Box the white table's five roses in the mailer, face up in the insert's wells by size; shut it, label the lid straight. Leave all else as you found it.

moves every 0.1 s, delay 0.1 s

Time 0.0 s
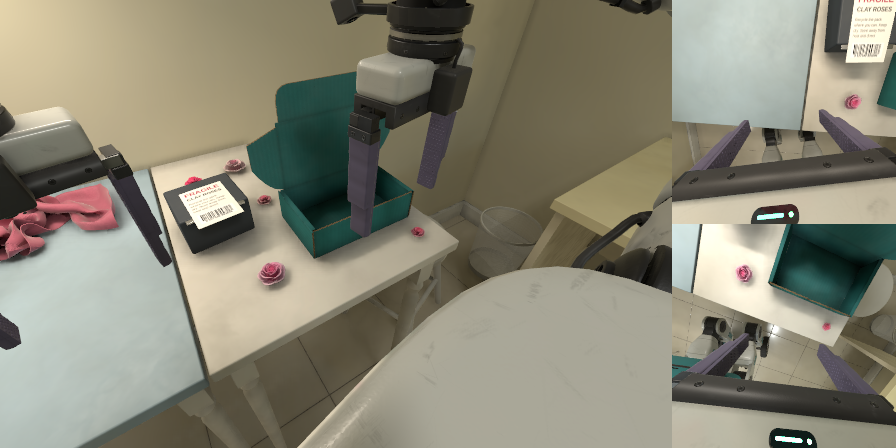C542 R519559327500600500571500571128e592506322 L436566297500600500571500571128e404510229 E455541

hold
R500498500 L500498500
R500494500e500494500 L500494500e500494500
R500489500e500488500 L500489500e500488500
R500484500e500483500 L500484500e500483500
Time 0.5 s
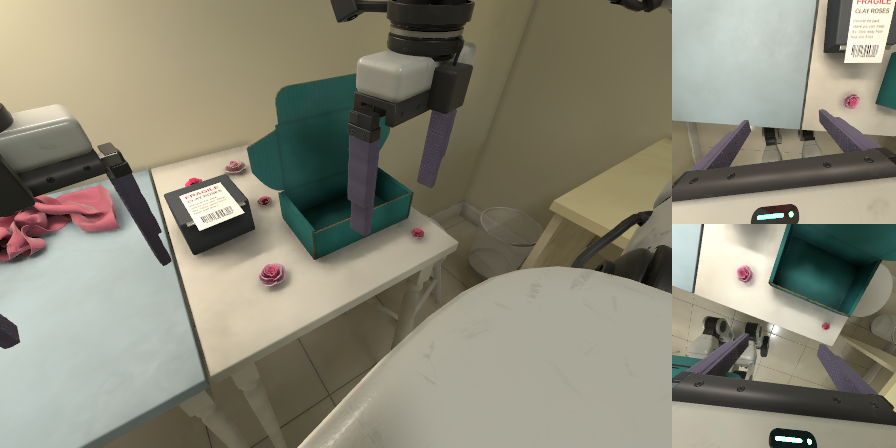C542 R519559327500600500571500571128e592506321 L436566297500600500571500571128e405511229 E455541

R500480500e500480500 L500480500e500481500
R500475500e500477499 L500475500e501478500
R500475500e500478499 L500476500e501478500
R500479500e500480500 L500478500e500479500
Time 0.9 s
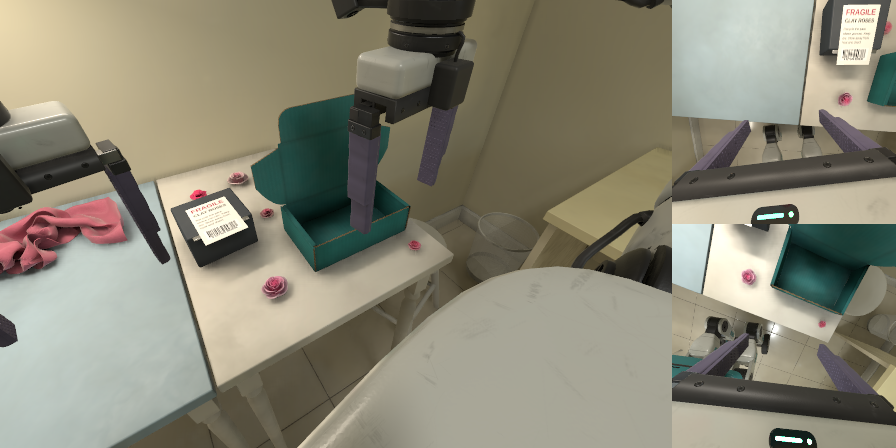C542 R519557327500600500571500571128e592505321 L436564297500600500571500571128e405510230 E455541

R500479500e500479500 L500479500e500479500
R500479500e500479500 L500479500e500479500
R500480500e500480500 L500480500e500480500
R500481500e500480500 L500480500e500480500
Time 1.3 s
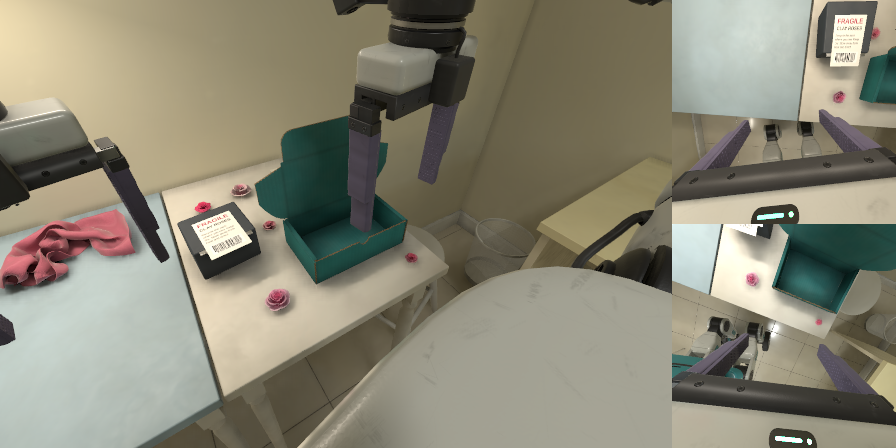C542 R519557327500600500571500571128e592505321 L436564297500600500571500571128e405510230 E455541

R500481500e500481500 L500481500e500480500
R500480500e500481500 L500480500e500481500
R500481500e500481500 L500481500e500481500
R500481500e500480500 L500481500e500481500
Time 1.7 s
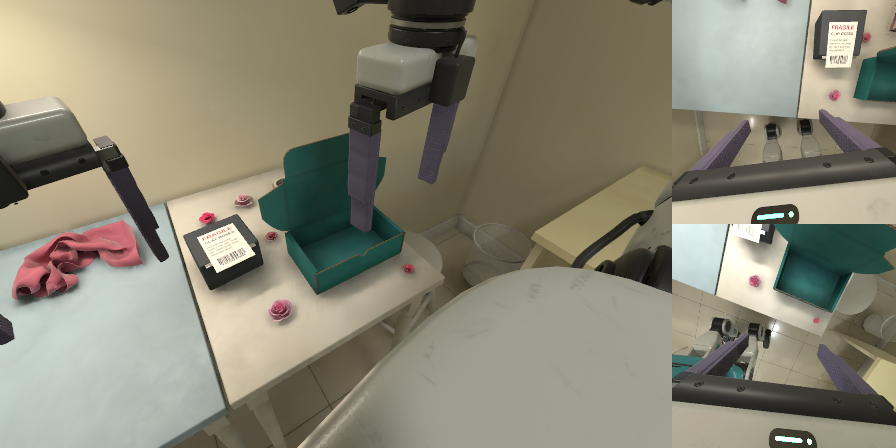C542 R519557327500600500571500571128e592506321 L436564297500600500571500571128e405510229 E455541

R500481500e500480500 L500481500e500481500
R500481500e500481500 L500481500e500481500
R500482500e500482500 L500482500e500481500
R500482500e500482500 L500482500e500481500
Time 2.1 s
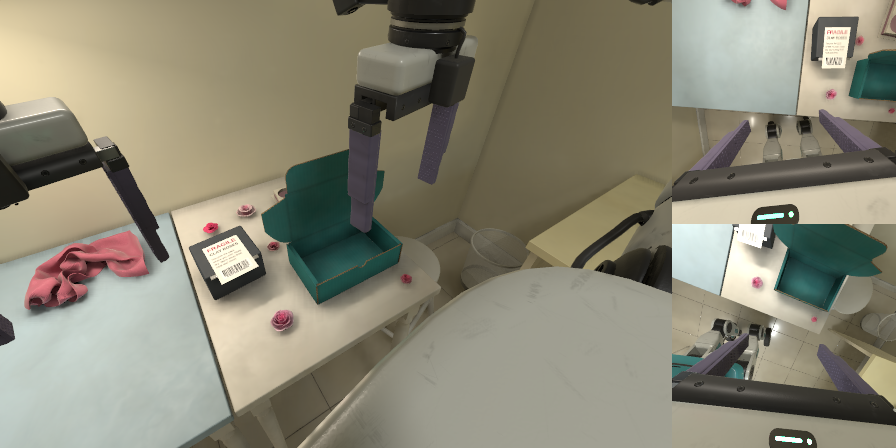C542 R519557327500600500571500571128e592504321 L436564297500600500571500571128e405509229 E455541

R500482500e500481500 L500481500e500481500
R500482500e500481501 L500482500e499481500
R500483500e501482501 L500484500e499481500
R500487500e501484501 L500487500e499484500
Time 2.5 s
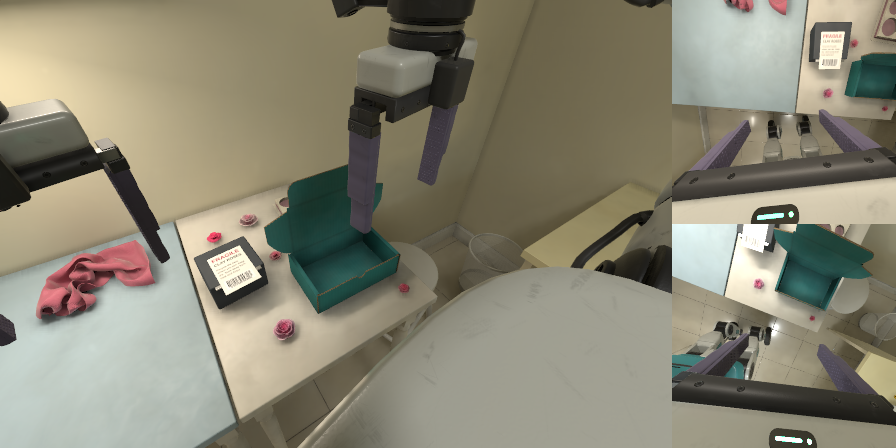C542 R519558327500600500571500571128e592506321 L436565297500600500571500571128e405511229 E455541

R500492500e501491501 L500492500e499491500
R500497500
hold
hold
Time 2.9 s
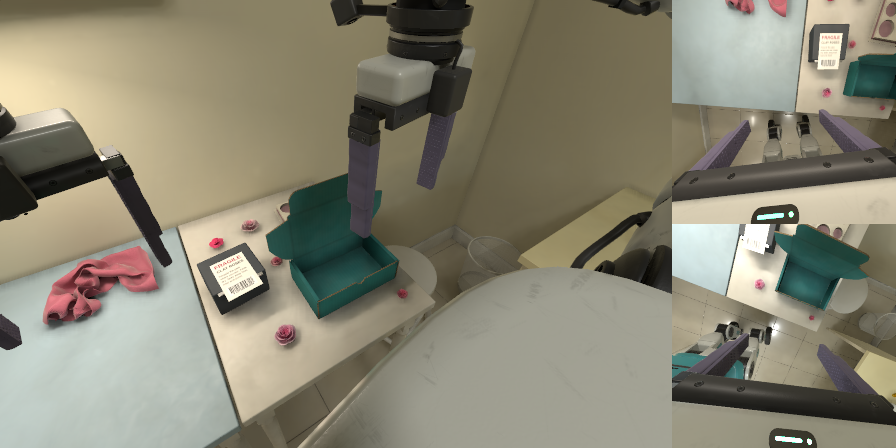C542 R519559327500600500571500571128e592506322 L436566297500600500571500571128e404510229 E455541

hold
hold
L499500502501501500500
L497500506503502501500
L494500510506503502500
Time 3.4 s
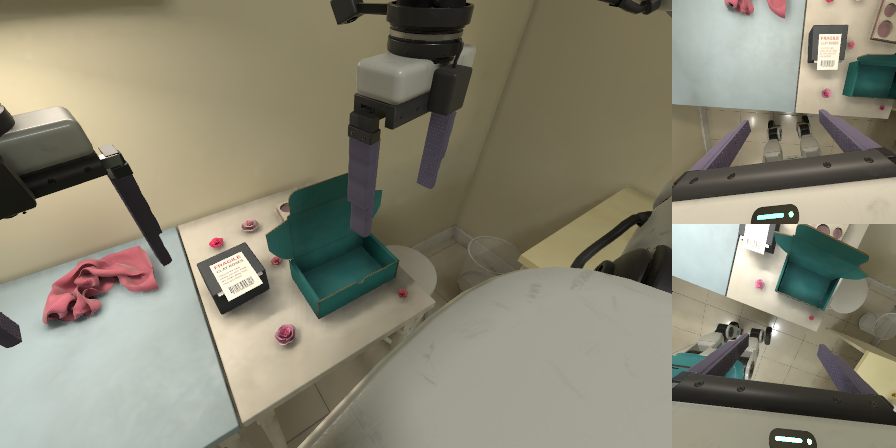C542 R519559327500600500571500571128e592506322 L436566297500600501571499570128e404510229 E455541

L491500514508504503500
L488500519511506504500
L485498524513508505500e494499491
L483495528516509506500e493497489
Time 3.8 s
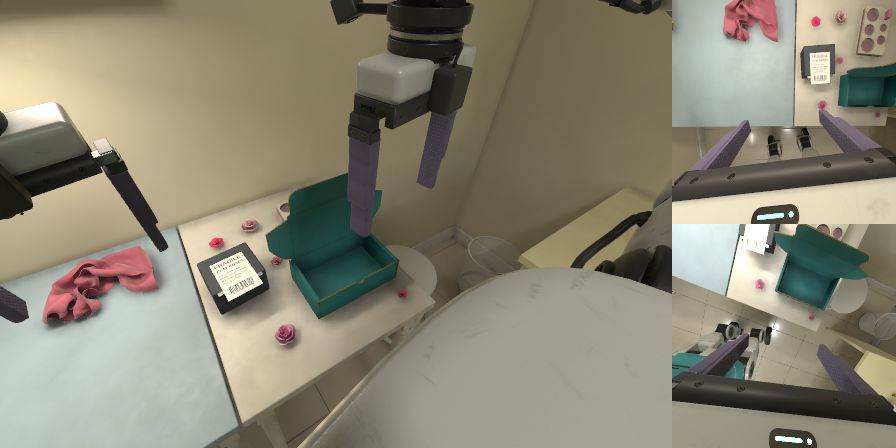C542 R519559327500600500571500571128e592506322 L431566305495599515577494564128e403511228 E455541

L482491531518511508500e492499488
L481486533520514510500e491501488
L480481534521516512500e490501486
L482475535522518515500e490501484
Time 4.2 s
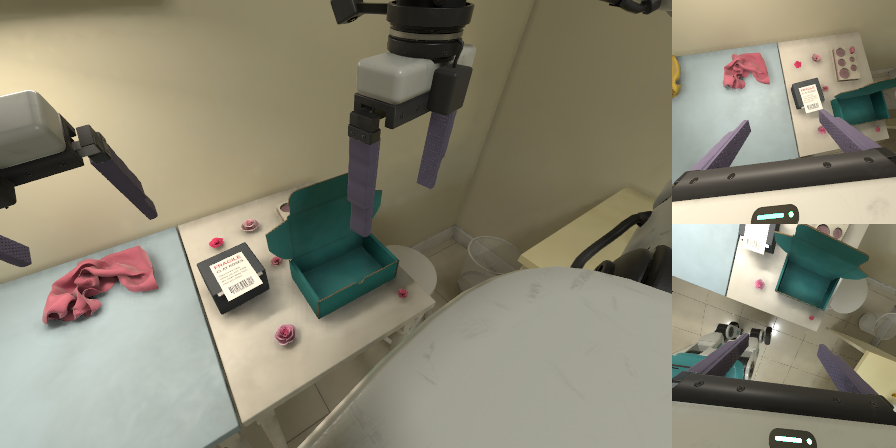C542 R519559327500600500571500571128e592506322 L423561319488589543589490545128e399511223 E455541

L485469534524521518500e489502482
L490463531525523521500e489503482
L496457526525524524500e489503480
L504452520526526527500e489503478
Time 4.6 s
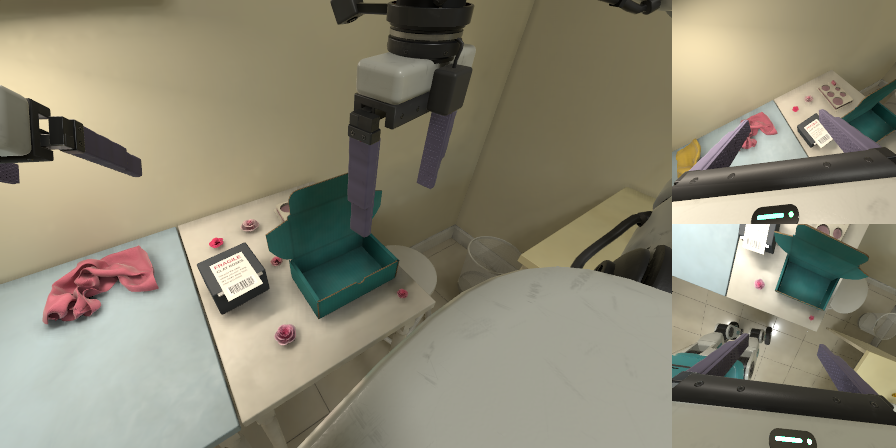C542 R519559327500600500571500571128e592506322 L417544334486560579599512508128e394512214 E455541

L513449513526527529500e489504477
L523450503526528532500e489506476
L533453493526529535500e490506475
L542458482526530537500e491505474
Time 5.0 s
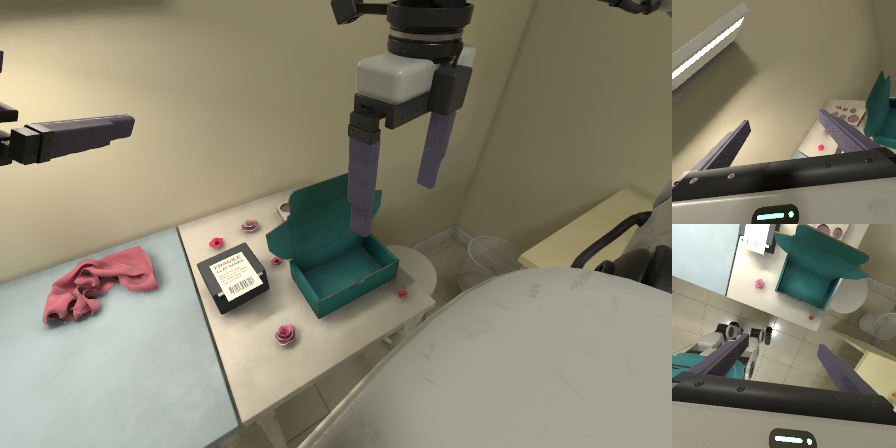C542 R519559327500600500571500571128e592506322 L427523336505522597578560482128e390513203 E455541

L549465470527530539500e492506474
L553475459527529540500
L555488450526529540500
L554501443526530541500
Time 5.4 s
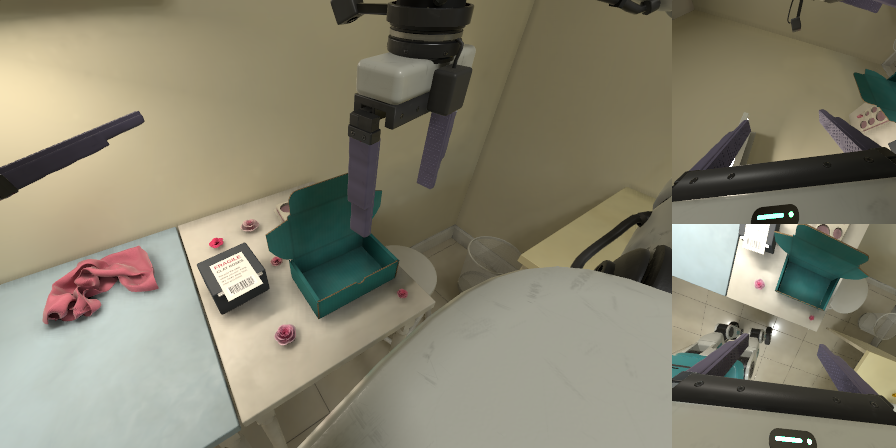C542 R519559327500600500571500571128e592506322 L447512322538500592528595489128e387515194 E455541

L550515437525530542500
L543527433525529543500e498507475
L535536431525529544500e499506475
L524543433525529546500
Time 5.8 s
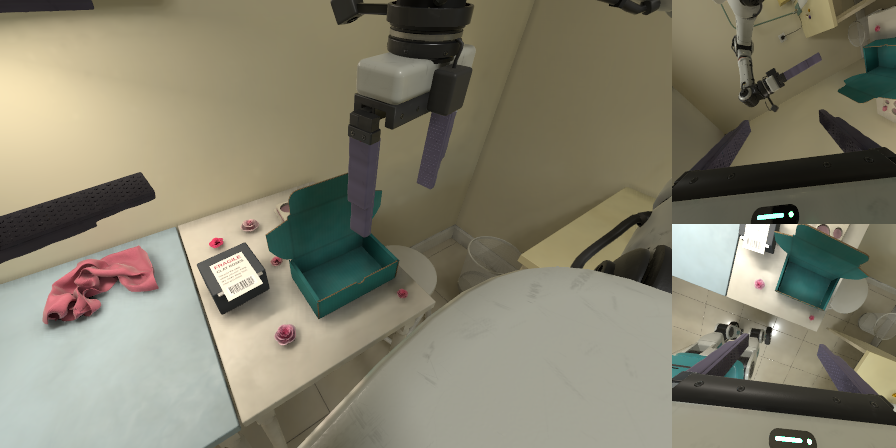C542 R519559327500600500571500571128e592506322 L469522290577510564460585535128e385519179 E455541

L511548437526530547500
L497551443525530546500
L483552448522529545500
L471551453519529544500e504496481
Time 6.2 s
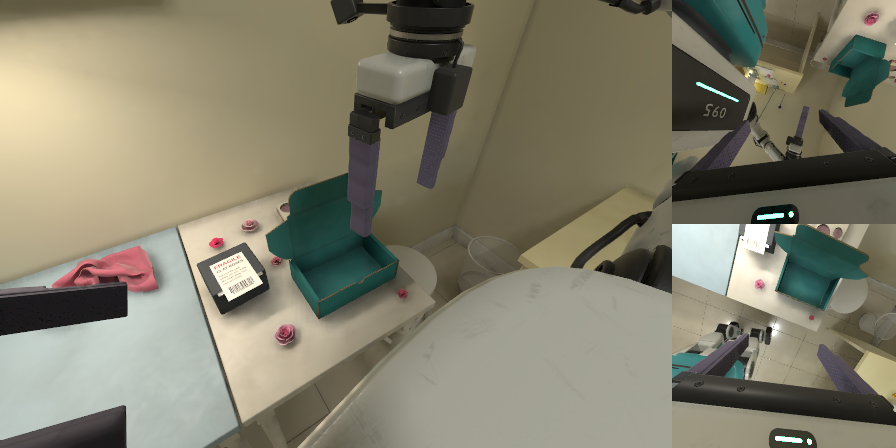C542 R519559327500600500571500571128e592506322 L469544264579548539445525580128e386520169 E455541

L462548458515528542500e505494484
L454542463511527540500
L449536466507525537500
L446529469504522534500
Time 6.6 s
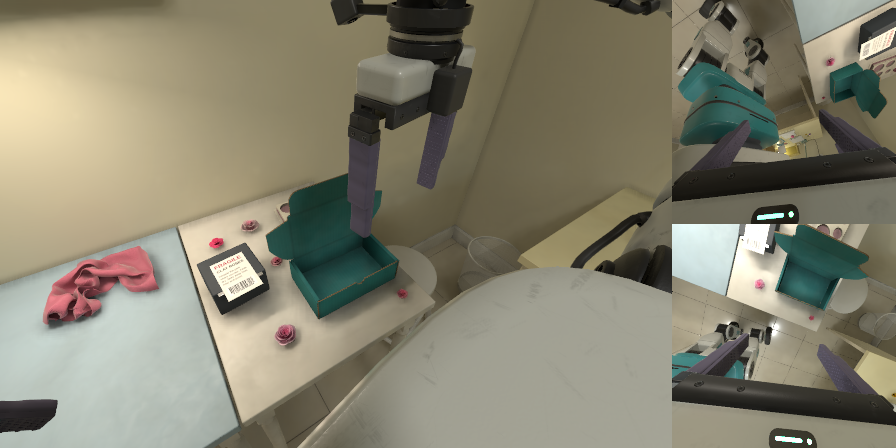C542 R519559327500600500571500571128e592506322 L450564246551582524481484597128e388520161 E455541

L446521471501520531500
L448514473499518529500
L451509476497515526500e504496491
L455504479496512522500
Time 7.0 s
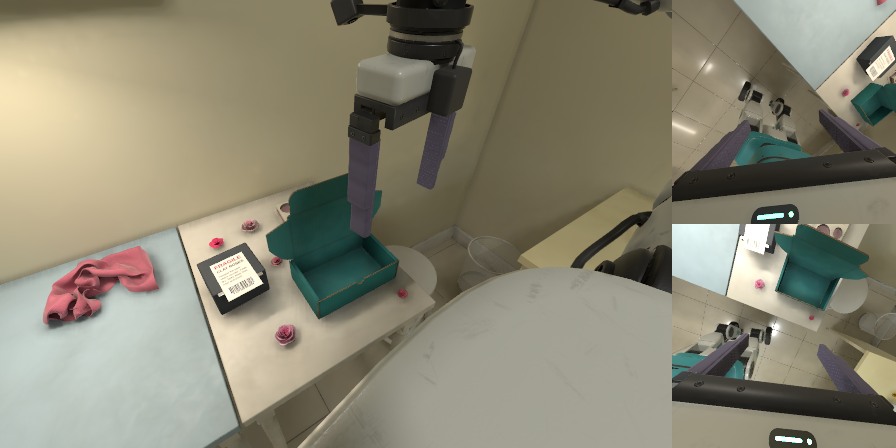C542 R519559327500600500571500571128e592506322 L427571234517598514516483597128e390520155 E455541

L461500481495510519500
L467499483495508516500
L474498486496506513500
L480497489497504510500
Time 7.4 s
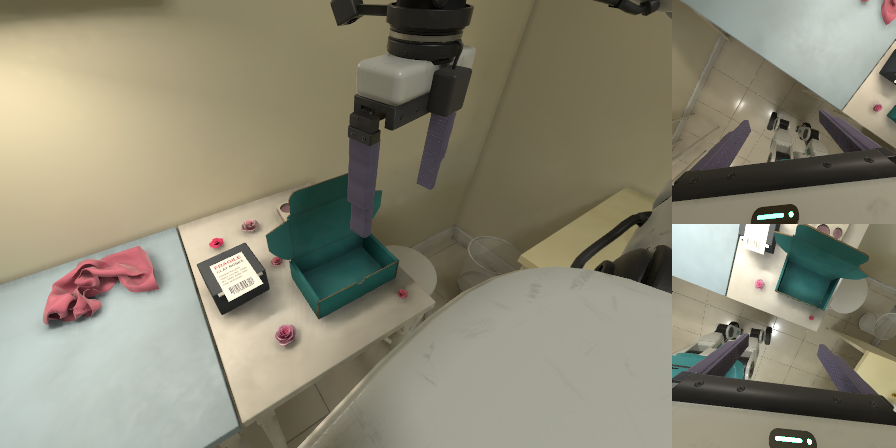C542 R519559327500600500571500571128e592506322 L413571227496600508530494595128e391520153 E455541

L486497492497503507500
L492498495498502504500
hold
L499500500
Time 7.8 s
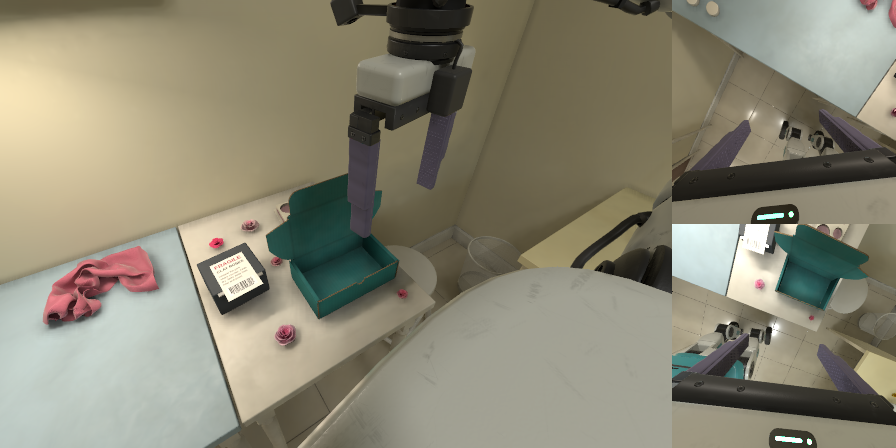C542 R519559327500600500571500571128e592506322 L407570224487599505534500594128e392521152 E455541

hold
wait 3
R501500500500501500500
R503501501500503501500
R504502502500504501500e506506498
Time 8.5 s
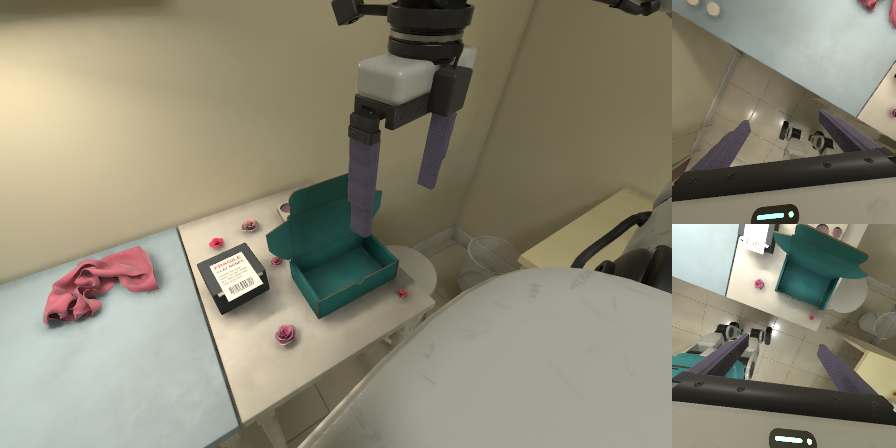C542 R519560327499600500572500569128e593507322 L407570224487599505534500594128e392521152 E455541

R505502502499505501500e507506497
R506502502499506502500e508509497
R507504503499507502500e510512497
R507505502499508502500e509513498
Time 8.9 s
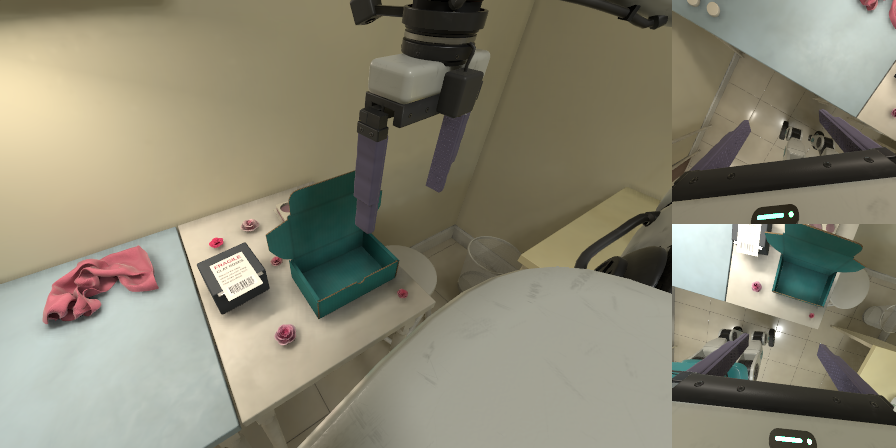C542 R522560328497600499577503563128e596509321 L407570224487599505534500594128e392521152 E455541

R506506501498509503500e509515498
R505507501498509503500e509518499
R504508500498509503500e507520500
R502508498497508503500e505520501
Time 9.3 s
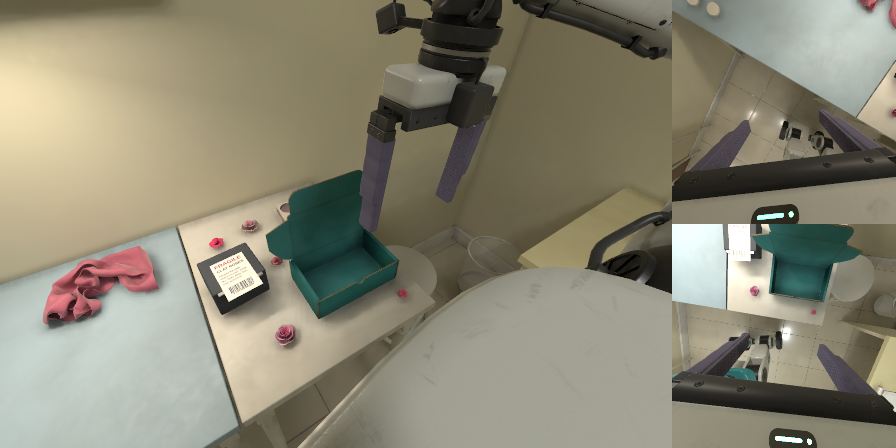C542 R524564328491600496586509551128e601519320 L407570224487599505534500594128e392521152 E455541

R499509498497508503500
R497510497497507502500
R495510496497506502500e497522508
R492509495497505502500e494524511
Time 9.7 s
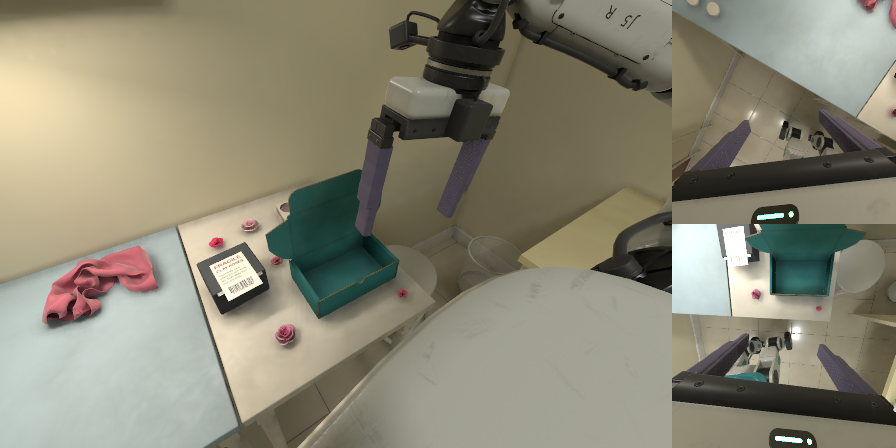C542 R523567327487599493590514541128e601526321 L407570224487599505534500594128e392521152 E455541

R490508494498504502500e491520513
R488507494498503501500e488518512
R487506494499503500500e485516514
R486505494e483511514 Le501498499
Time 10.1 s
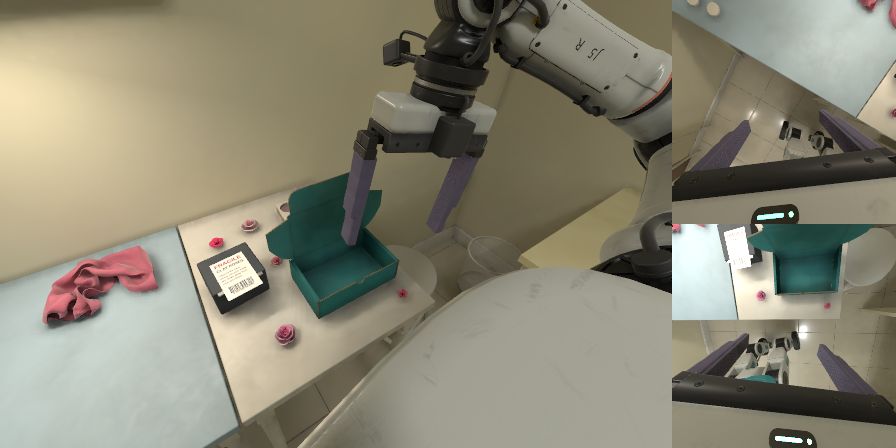C542 R518571324485598491592518535128e596538328 L407571224487599505534500594128e392521152 E455541

R486503494501501499500e482508515
R486501494503500499500e480505516
R487501495504500498500e481500514
R488500496504500498500e482497513
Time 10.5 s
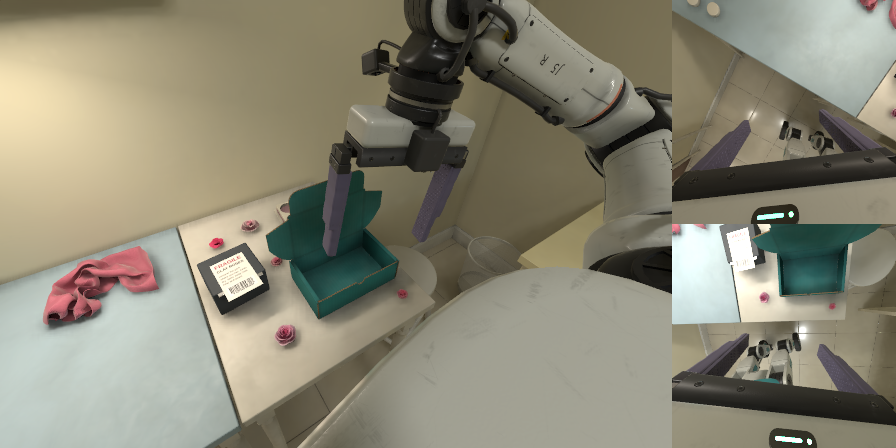C542 R512572322487599495593514535128e587540334 L407570224487599505534500594128e392520151 E455541

R489499497504500498500e482493511 Le500501500
R491499498505500497500e483492509 Le500502500
R493498499506500497500e484491508
R494497499506501498500e486490506
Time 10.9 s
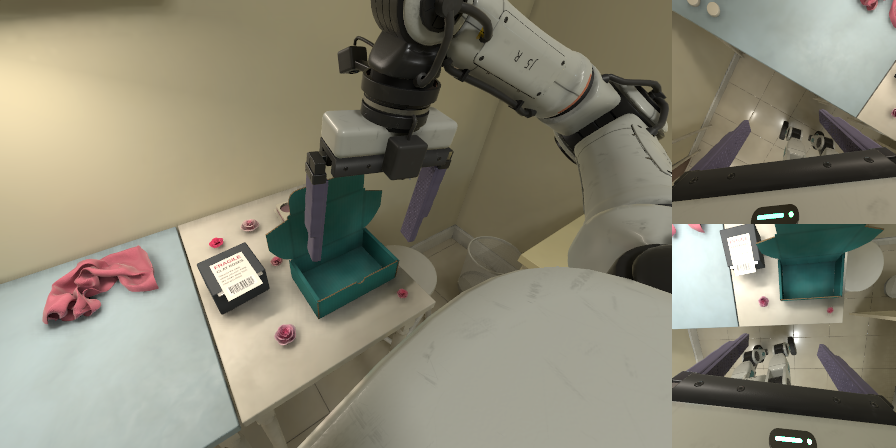C542 R508571321491600501593508535128e581537338 L407570224487599505534500594128e392520151 E455541

R495497500505501498500e487490505
R496498501504500498500e491492504
R497498501504500498500e491492503
R498498501504501499500
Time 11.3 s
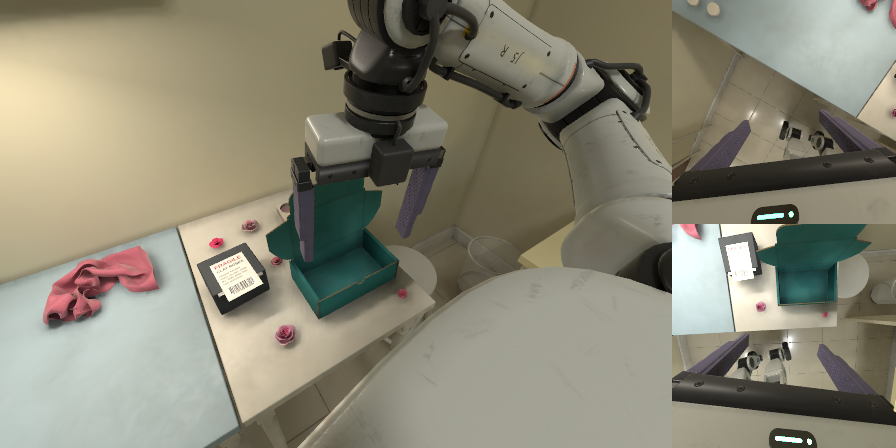C542 R506571321494599509594502535128e575533340 L407570224487599505534500594128e392520152 E455541

R499498501503501499500
R499499500e499496501
hold
R500500500
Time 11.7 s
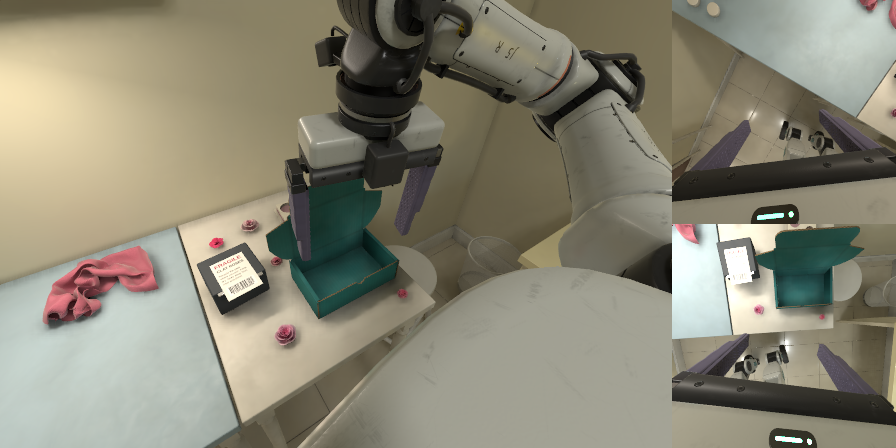C542 R505570321496599513594500534128e573531341 L407570224487599505534500594128e392520151 E455541

hold
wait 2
B500500495
B500500488
B500500480
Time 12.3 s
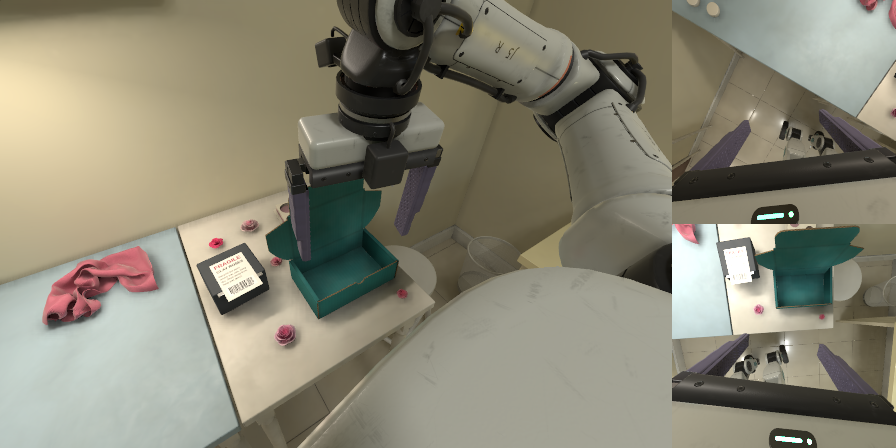C542 R506570322496599513594500534128e573531341 L407570224487599505534500594128e392520152 E455541

B500500473
R501500500 B500500465
B500500458
L501500501 B500500452
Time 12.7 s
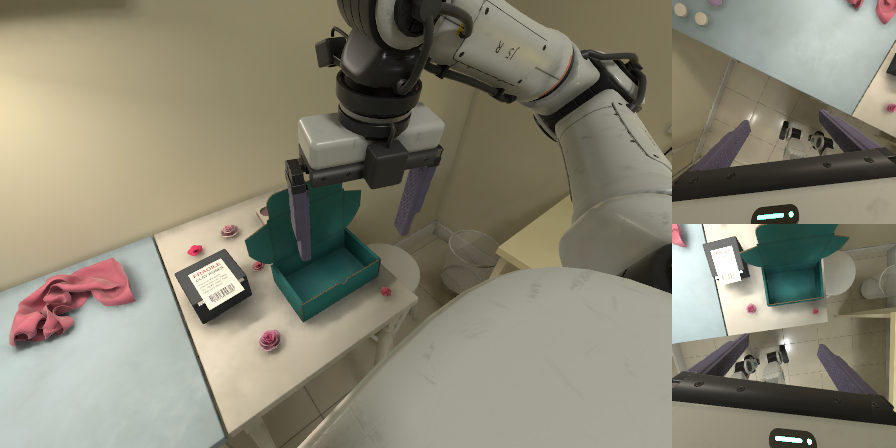C542 R506570321496599513594500534128e575531340 L407570224487599505534500594128e391520154 E455541

B500500446
B500500440
B500500435
R501500500 B500500430
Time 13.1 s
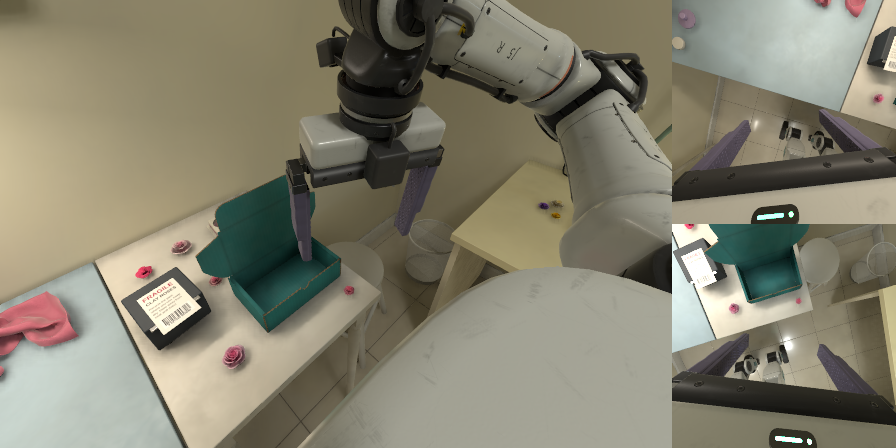C542 R506570321495599513594500534128e573531341 L408570224487599505534500594128e392520152 E455541

B500500426
B500500423
L500499501 B500500421
B500500420
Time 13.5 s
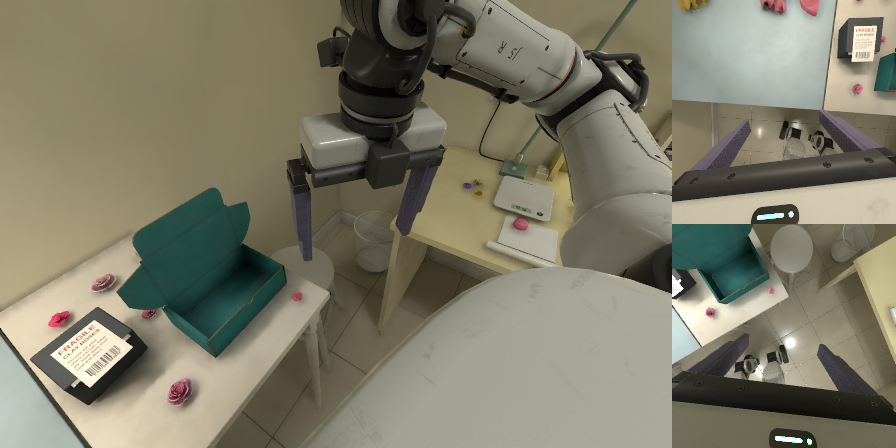C542 R506570321495599513594500534128e577531339 L408570224487599505534500594128e390520156 E455541

L500500500 B500500419
B500500418
B500500418
B500500420
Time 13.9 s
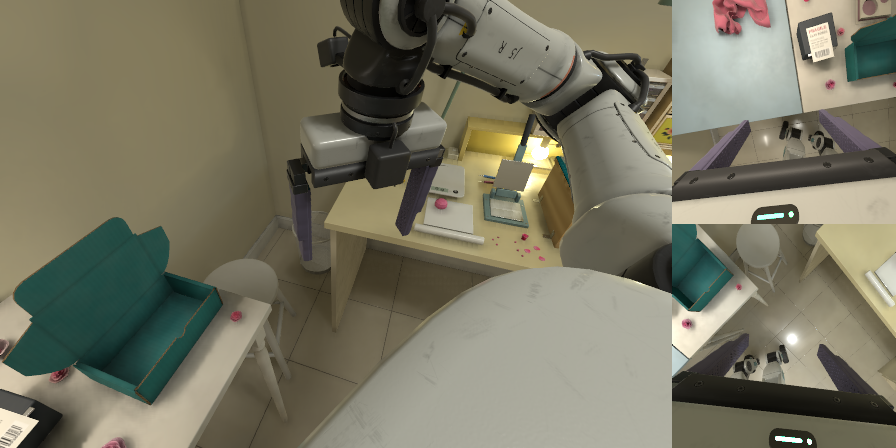C542 R506570321495599513594500534128e577531339 L408570224487599505534500594128e390520156 E455541

B500500422
B500500425
B500500429
B500500433
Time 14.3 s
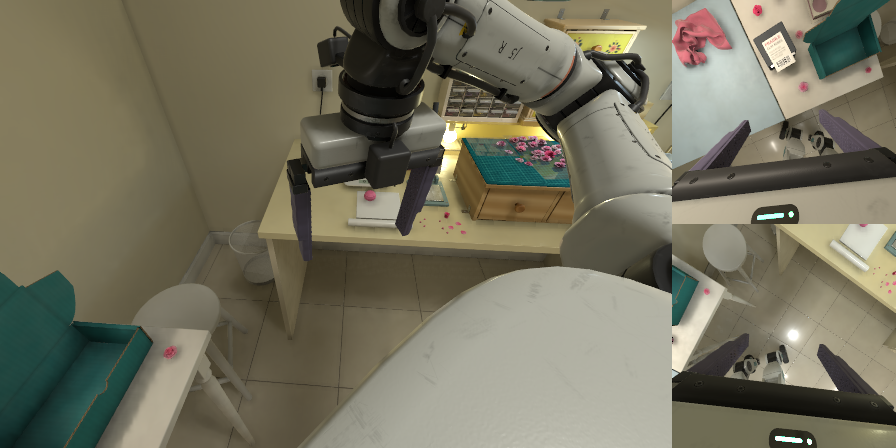C542 R506570321495599513594500534128e573531341 L408570224487599504534500594128e392520152 E455541

B500500437
B500500443
B500500449
R499500500 B500500455
